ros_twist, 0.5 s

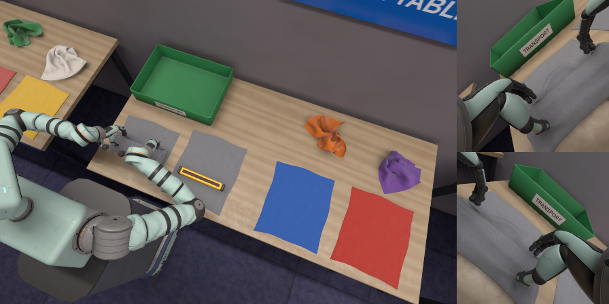R 400 -85 52, -10 14 -98, 99 0 -10, 46, tips 13 10 105, 18 68 105, 3 68 106. L 400 77 53, -11 -14 -98, -99 1 11, 46, tips 13 -10 104, 18 -68 105, 3 -69 105. Base. Camera 170 -551 1122, 32 13 -94, 38 -93 0

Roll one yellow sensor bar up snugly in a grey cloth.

right_twist: {linear: {x: 0.006, y: 0.000, z: 0.002}, angular: {x: 0.00, y: -0.12, z: 0.00}}
right_gripper: {position: 0.046}
right_thumb: {thumb_x: 0.000, thumb_y: 0.000, thumb_z: 0.000}
right_index: {index_x: 0.000, index_y: 0.000, index_z: 0.000}
right_middle: {middle_x: 0.000, middle_y: 0.000, middle_z: 0.000}
left_twist: {linear: {x: 0.008, y: 0.000, z: 0.001}, angular: {x: -0.01, y: -0.11, z: 0.00}}
left_gripper: {position: 0.046}
left_thumb: {thumb_x: 0.000, thumb_y: 0.000, thumb_z: 0.000}
left_index: {index_x: 0.000, index_y: 0.000, index_z: 0.000}
left_middle: {middle_x: 0.000, middle_y: 0.000, middle_z: 0.000}
cmd_vel: {linear: {x: 0.000, y: 0.000}, angular: {z: 0.000}}
